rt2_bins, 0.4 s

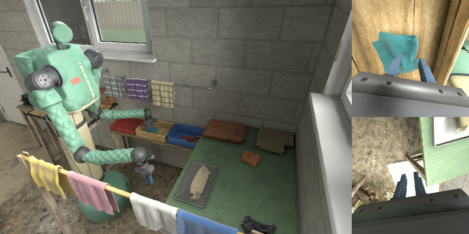R 819 -301 938, 24 -4 -97, 97 0 24, 18. L 332 537 669, 0 7 -100, -21 -97 -7, 42. Base. Camera 1377 -1058 1974, -36 77 -53, 92 39 -6

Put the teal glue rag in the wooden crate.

0 128 128 128 128 128 128 214 129 124 148 151 134 93 158 128 128 128
